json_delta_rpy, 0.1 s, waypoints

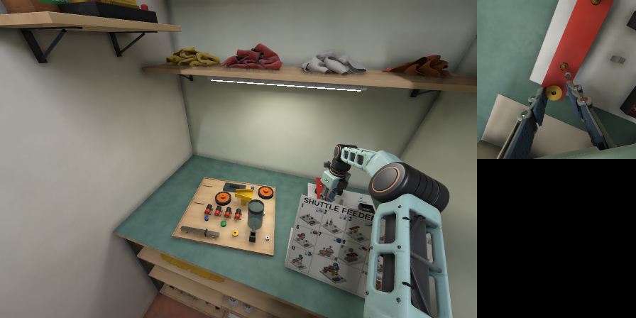R 691 -35 109, -1 0 -100, 64 -77 -1, 39. Base. Camera 3 165 756, 78 28 -56, 33 -94 0

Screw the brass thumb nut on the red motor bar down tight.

{"arm": {"position": {"x": 6.2, "y": 16.2, "z": -0.1}, "rotation": {"roll": -0.3, "pitch": -0.5, "yaw": 0.2}}, "base": {"forward": 0.1, "left": -0.2, "turn_left": 0.0}}
